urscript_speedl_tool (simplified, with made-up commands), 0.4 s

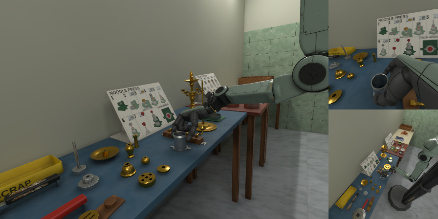R 53 299 727, -46 75 -48, -72 0 70, 43, tips 19 13 149, 20 99 150, 8 52 89, -13 48 79. Base. Camera 357, -2 23 97, 100 8 0

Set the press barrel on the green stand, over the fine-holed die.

speedl(in_tool([0.004, 0.000, 0.012, 0.00, 0.00, 0.00]), a=5)
rq_move(159)
set_thumb([0.000, 0.007, 0.000])
set_index([0.000, -0.004, 0.000])
set_middle([0.000, 0.000, 0.000])
set_ring([0.000, 0.000, 0.000])
set_base([0.000, 0.000, 0.000])
